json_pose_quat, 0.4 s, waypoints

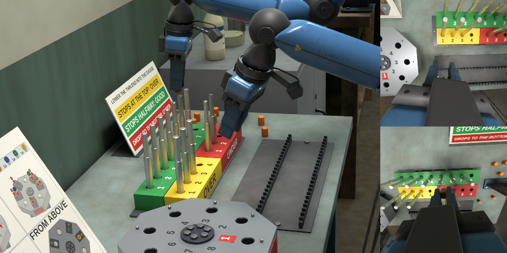R 584 -69 214, 14 0 -99, 4 -100 1, 17. L 419 175 203, 39 -12 -91, -30 -95 0, 28. Base. Camera 219 1328 681, 22 -90 -37, -98 -21 -8
{"right": {"position": [0.584, -0.069, 0.214], "rotation": [0.002, 0.997, 0.021, 0.068], "gripper": 0.017}, "left": {"position": [0.419, 0.175, 0.203], "rotation": [0.032, 0.967, -0.148, 0.205], "gripper": 0.028}, "base": [0.000, 0.000, 0.000]}

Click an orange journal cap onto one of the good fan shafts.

{"right": {"position": [0.594, -0.057, 0.205], "rotation": [-0.003, 0.997, 0.024, 0.069], "gripper": 0.000}, "left": {"position": [0.419, 0.174, 0.203]}}
